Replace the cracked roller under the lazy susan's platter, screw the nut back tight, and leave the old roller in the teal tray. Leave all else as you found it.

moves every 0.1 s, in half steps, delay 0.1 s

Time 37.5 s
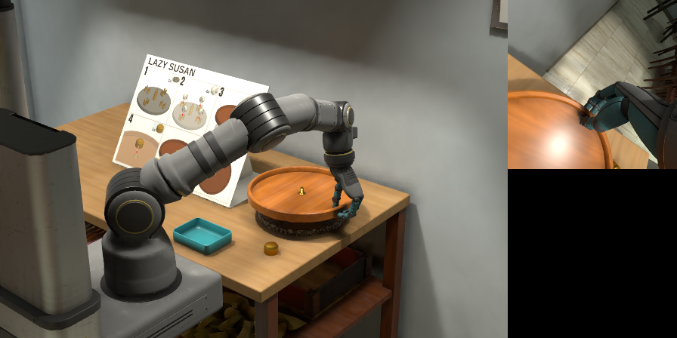C525 R544716661470589534559545433011t513528605i520551606m505551605e502639596

Rt500509497i499495498m500496498
Rt503527487i497487494m499488493
Rt506541472i495479488m499481487
Rt507543467i495477487m499478485
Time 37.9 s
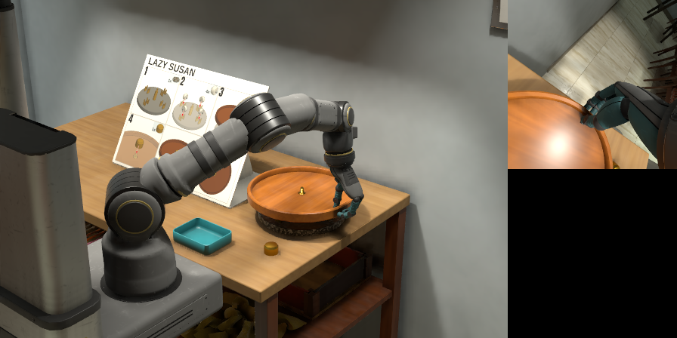C525 R544716661470589534559545433006t513530605i520549605m505549605e502639596

Rt508543468i495477488m499477485
hold
hold
hold
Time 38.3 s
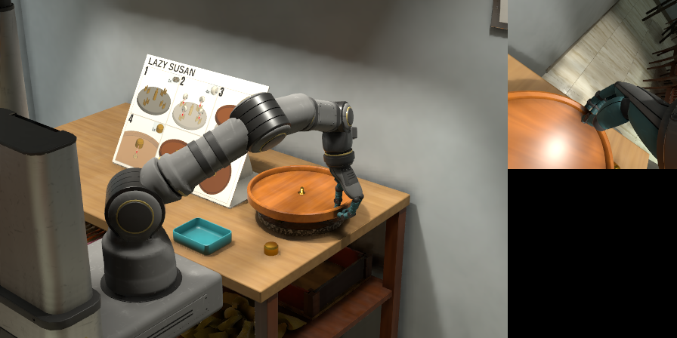C525 R544716661471590533559544432005t513532604i520548605m505550605e502639597

hold
hold
R500496500
R499496501
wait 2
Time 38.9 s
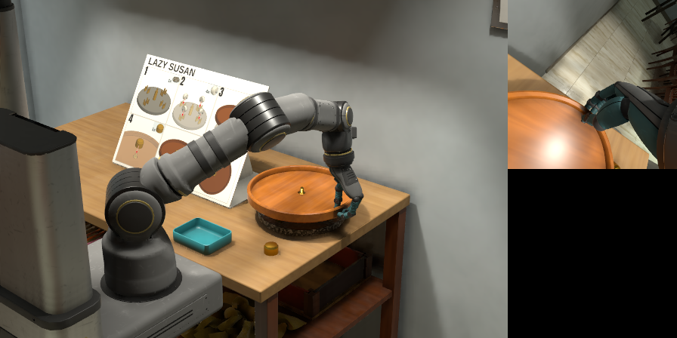C525 R544716661471590533559544432005t513532604i520548605m505550605e502639597

hold
R500484500
R500470500
R500458500
R500456500
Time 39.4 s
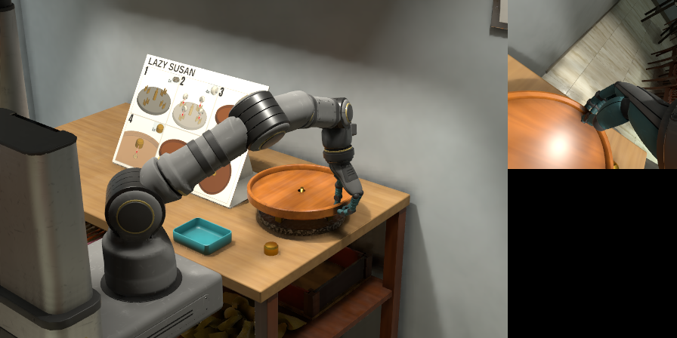C525 R544713661471590533559544432005t513532604i520548605m505550605e501639597

R500458497
R500462497
R501472499
R501484499
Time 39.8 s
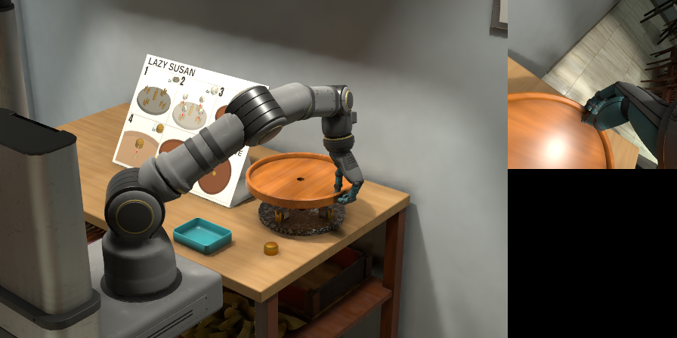C525 R544706661471590533559544432005t513532604i520548605m505550605e500636596

hold
hold
R500496500504500504500
hold
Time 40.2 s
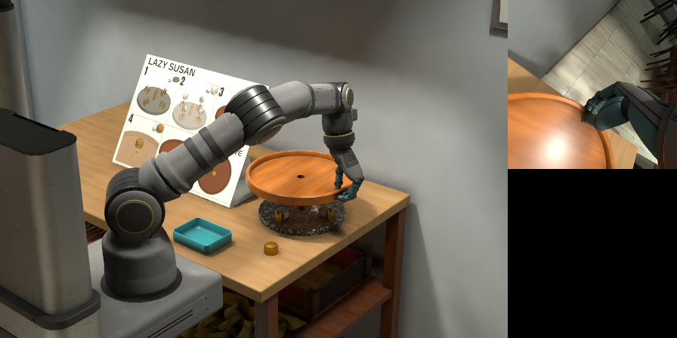C525 R544705661471590533559544432005t513532604i520548605m505550605e500636596

hold
R485496483503496503500
R469496468503494500500
R447494448501490499500
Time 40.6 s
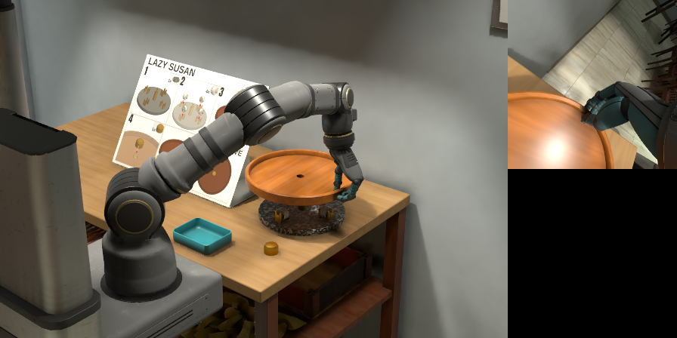C525 R542705659470589533560545434005t513532604i520548605m505550605e499633593

R433496437501488499500
R420496436500486500500t507542469m498476484
R410498440499486501500
R402498452500486503500
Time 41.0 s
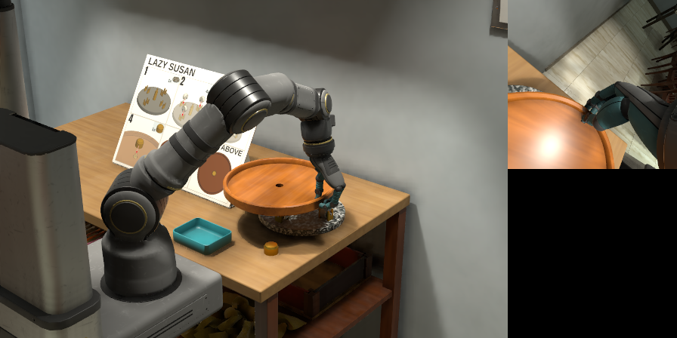C525 R531705650470590531565543438005t513531604i520548605m505550605e493625586

R398498465502486504500
R395498481502486504500
R394498496502486504500
R394498516502486504500
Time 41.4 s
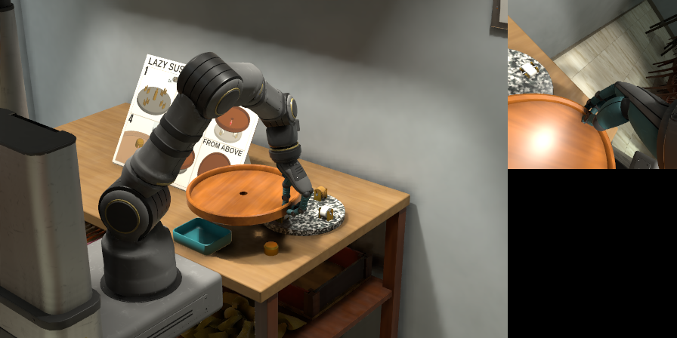C525 R514705644468590528570543443005t513531604i520547605m505550605e482616580

R398496530502486504500
R402496545502488504500
R405496554502488504500
R410498564502488504500
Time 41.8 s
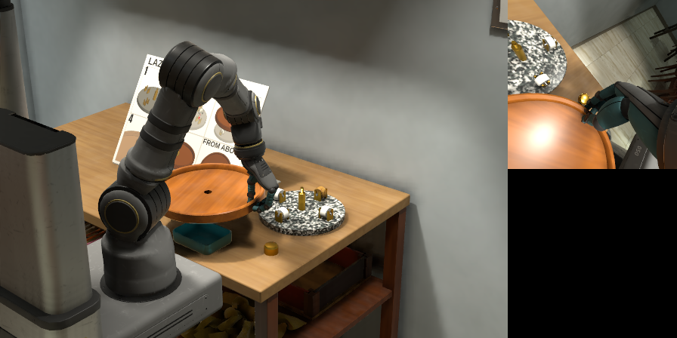C525 R496705649466591525575543449005t513531604i520547605m505550605e474612582

R416498569502488504500
R420498573503488503500
R422498575503488503500
R422498575502488504500
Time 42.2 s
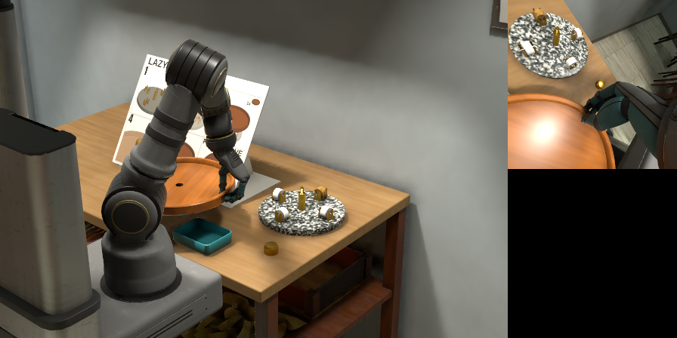C525 R481705661464591522578542454005t513531604i520547605m505550605e475613590

R423498576502488504500
R423498576502488504500
R423498576503488503500
R422498577503488503500
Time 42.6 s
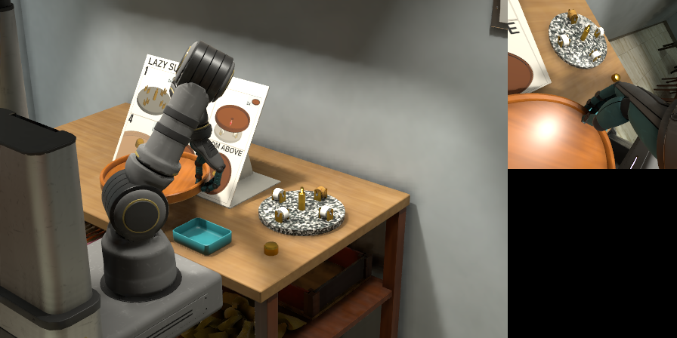C525 R467705674462591519581542460005t513531604i520547605m505550605e478618602

R423500576503488503500
R422504575502488504500
R423508573502488504500
R422510572502490504500
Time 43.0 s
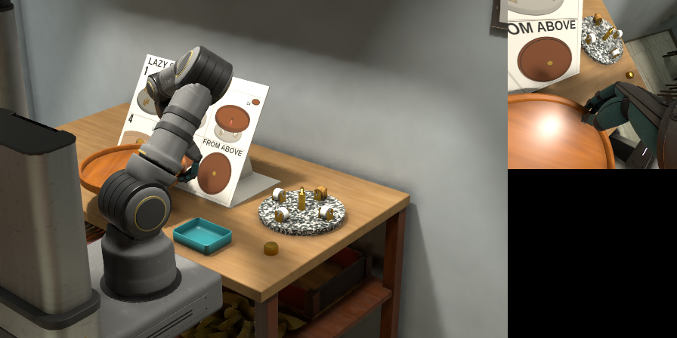C525 R453706688461591516584542466004t513531604i520547605m505550605e477624616

R422512572503490503500
R420514573504488504500
R424516572504488504500
R431524564503490503500
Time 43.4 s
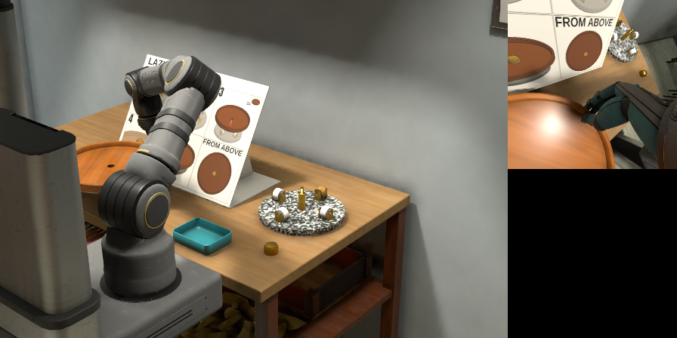C525 R439709701460591514586542472004t513531604i520547605m505550605e470633630

R442536553503492503500
R461552535
R481562518
R496558507t508542469i495478488m498476483
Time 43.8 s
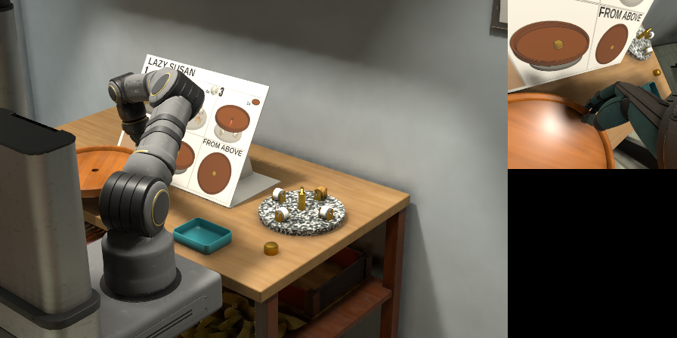C525 R429716709460591512587542476004t513531604i520547605m505549605e461643640

R501548501
R503536500
R503528497499498501500t506535479i496483492m499481488
R501516499t502513495i499494498m500493497
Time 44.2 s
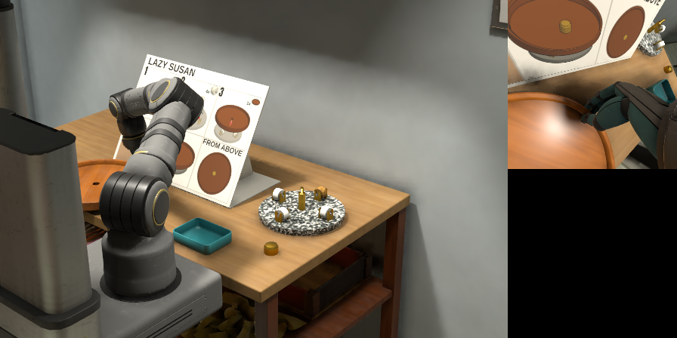C525 R429725710460591513587542476005t513531604i520547605m505549605e461648642

Rt500499500i499500500m500501500
R501498499502500504500i498502500m500502500
R501498499t499499500i499502500m500503501
Rt499498499i500502499m500503500
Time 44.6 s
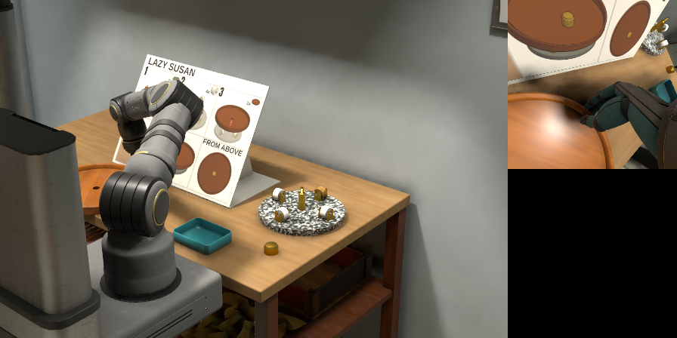C525 R429727710459591512587542476009t513529605i520550605m505551605e460649643

Rt499494499i500505499m500506500
Rt500492500i500508500m500506500
Rt500494500i500506500m500503500
Rm500501500
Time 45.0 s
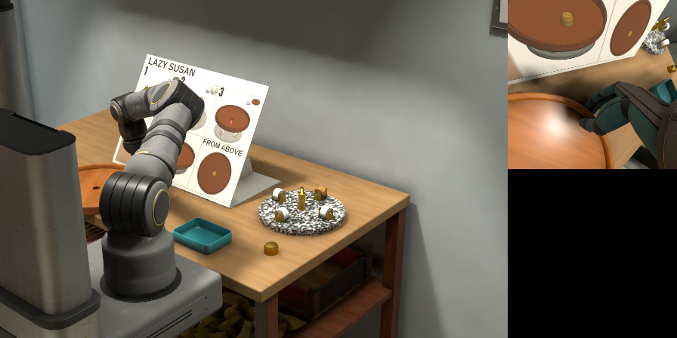C525 R429727710459590512587543476020t513523604i520555605m505556605e461649642

R501494499
R501478499
R501460499
R503450500t500500501
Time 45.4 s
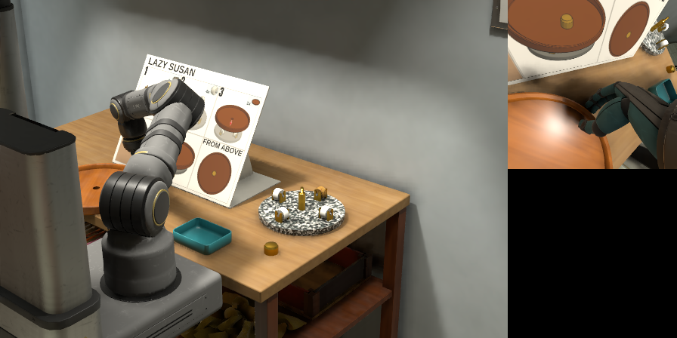C525 R429725710459590512587543476023t513521604i520557605m505557605e461648642

R503454500
R501470499
Rt500501500
hold
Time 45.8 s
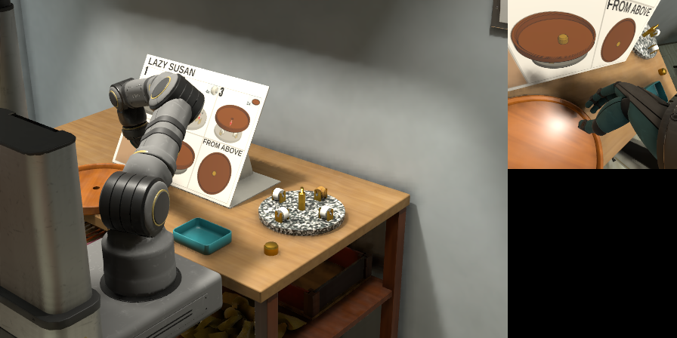C525 R429718710459590512587543476023t513521605i520557605m505557605e461645641

hold
hold
Ri500500501
hold
hold
R503500500i500499500
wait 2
R501498499
hold
Rt500499500i500502500
Rt500492501i499510501m500494497
Rt500481501i497521501m499484482
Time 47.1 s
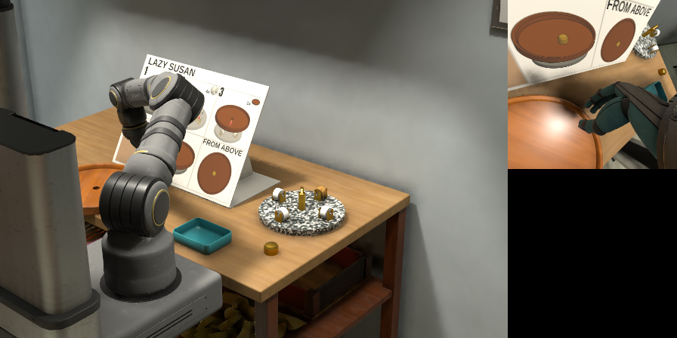C525 R429718710459590512587543476022t513522605i520557606m505557605e461645641

Rt500472499i494527499m500480466
Rt500474498i494523497m500487464
Ri495514497m501496475
hold
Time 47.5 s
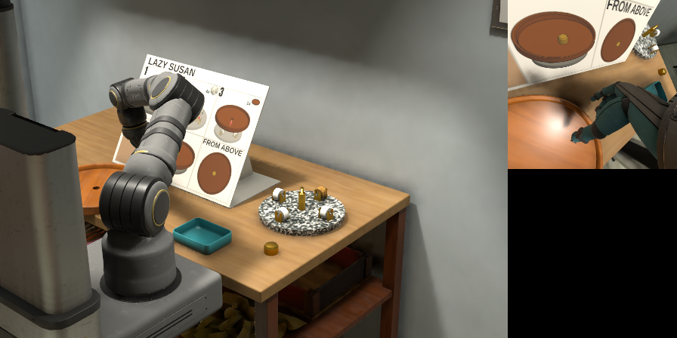C525 R429718710459590512587543476050t513498605i515583606m505537574e461645641

Rm500500496
hold
R512496490501502499500t500501501i500498501
R532492472503506494500
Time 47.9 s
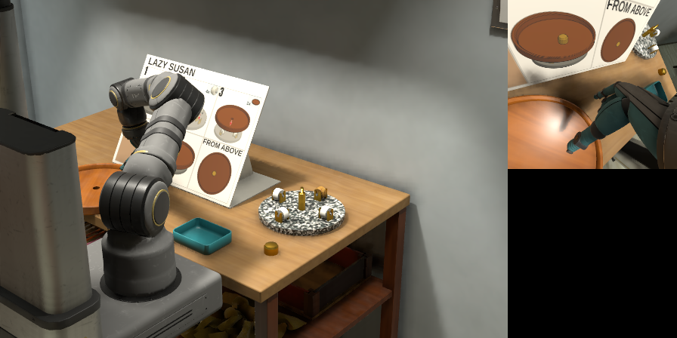C525 R429718709459590512587543476061t513490603i513589604m505537563e461645641

R556484449504508490500t500504501i500495501
R577478430505512486500t500515503i500486503m500500498
R591474418505514486500t500502501i500499500m500500499
R596474412505516483500t500503500i500498500
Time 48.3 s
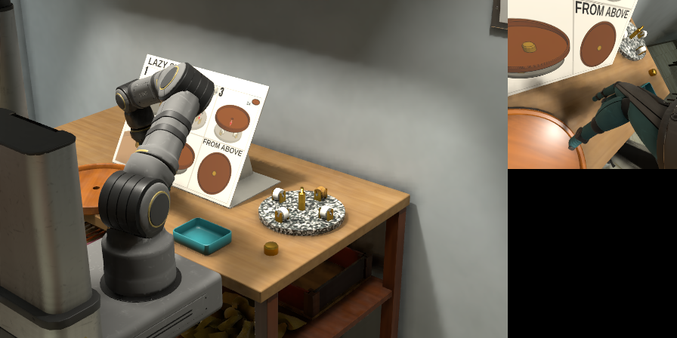C525 R441715699466593518588537472047t513499605i513579606m505537562e469634632

R599474409505516483500t500499499i500498499m500500501
R599474409505514483500t500501499
R601474411505514483500t500502499i500495500
R599474412505516483500t500504500i500496500
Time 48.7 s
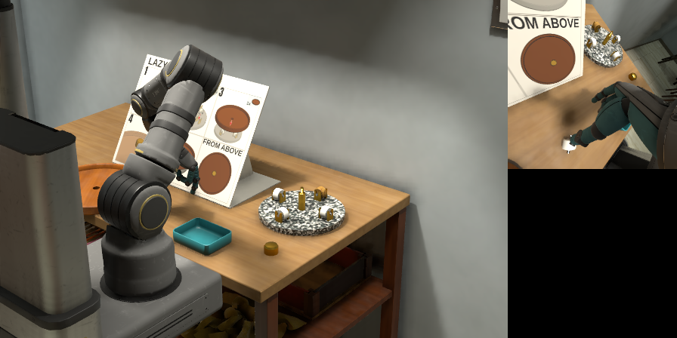C525 R456712686476594523589531466047t513498605i513578605m505537562e472625621

R601474414507516481500t500505500i500495500
R602476418507516481500t500505500i500495500
R608478426505516480500t500509500i500495500
R616482441506518479500t500509500i500495500
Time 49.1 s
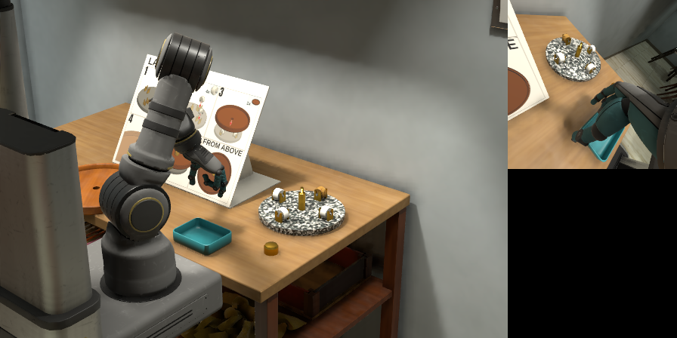C525 R474707671489595529588523459039t513503605i513572605m505537563e469614605

R622488464508520477500t500504500i500495500
R627494488508522477500t500502500i500495500
R626500515508520477500t500503500
R621506540508520477500
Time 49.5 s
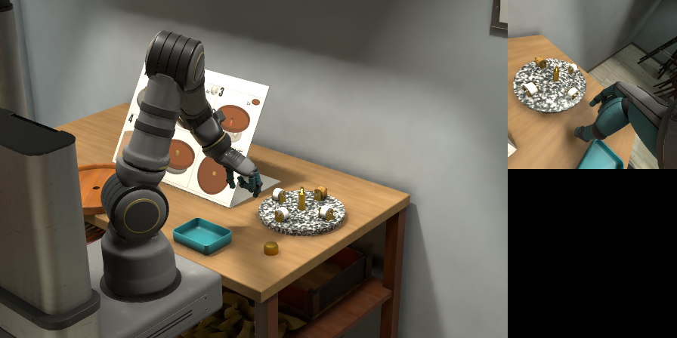C525 R498705666507594534585513448029t513510605i513566605m505537563e468612599

R612512562508518477500t501511499i501488498m500500499
R604518576506518479500t502526494i503474493m500500497
R597520583508516480500t499500500i500502500m501500500
R590522588508516480500t499493501m500500501
